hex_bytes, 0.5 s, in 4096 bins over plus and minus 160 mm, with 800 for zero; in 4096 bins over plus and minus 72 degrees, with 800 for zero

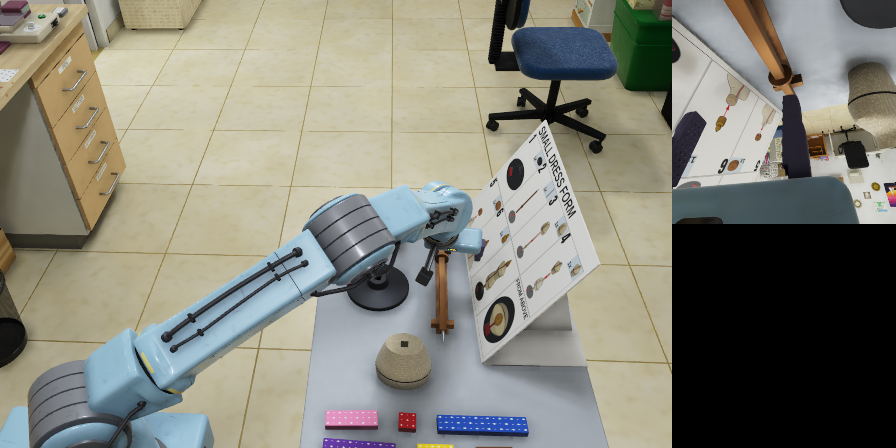R 177 882 917, 8 91 41, -98 -1 20, 72. Base. Camera 971, -2 66 75, 100 3 0

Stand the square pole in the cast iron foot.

80480B83E7D07F8798000800800800
